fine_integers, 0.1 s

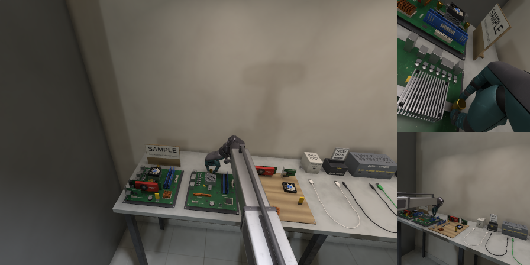R 853 114 44, 0 1 -100, 38 92 1, 4, tips 18 31 122, 16 65 122, 6 35 81, -8 30 74, -17 31 64. Base. Camera 45 173 782, 85 1 -52, 2 -100 0
85327,11364,4431,-6129,-30746,-153,365,1766,3145,12185,1600,6548,12214,596,3472,8117,-757,2988,7421,-1693,3136,6420,0,0,0

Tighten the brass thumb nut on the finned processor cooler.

85324,11390,4447,-6130,-30746,-151,197,566,3345,12185,2599,6348,12214,588,3465,8028,-756,2992,7433,-1688,3140,6436,-4,1,3
